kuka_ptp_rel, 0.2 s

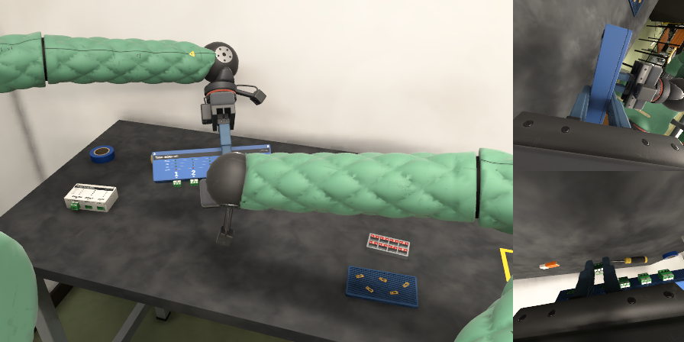R joints 115 40 -106 130 59 -62 78, 683 -13 84, 64 29 -71, -41 91 1, 15. L joints 117 25 -115 83 -21 93 -17, 746 14 143, -64 -29 -71, -64 -29 71, 28. Torso joints 452. Camera 14 -279 627, 80 25 -55, 29 -96 -1

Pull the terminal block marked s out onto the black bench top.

R: PTP_REL {A1 1.13, A2 -0.05, A3 -0.26, A4 -0.21, A5 5.34, A6 -0.44, A7 -2.21}
R: GRIP(0.1)
L: GRIP(0.0)
